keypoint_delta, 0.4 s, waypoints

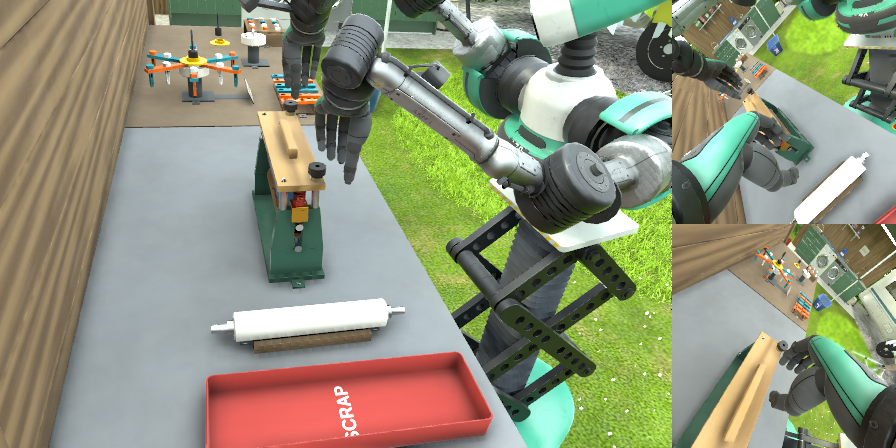R -54 344 991, 2 100 0, -19 1 98, 43, tips 15 18 124, 21 76 125, 4 76 125, -12 77 122, -27 79 109. L 49 356 704, 0 100 1, -1 1 -100, 44, tips 15 -18 124, 21 -76 125, 4 -77 125, -12 -77 122, -27 -79 109. Base. Camera 664, 5 55 83, 100 -8 0

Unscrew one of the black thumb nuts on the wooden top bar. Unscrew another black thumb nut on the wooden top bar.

R502499500500500495498500504t500500500i500500500m500500500r500500500l500500500 L502499500499500495499500504t500500500i500500500m500500500r500500500l500500500 B495427457
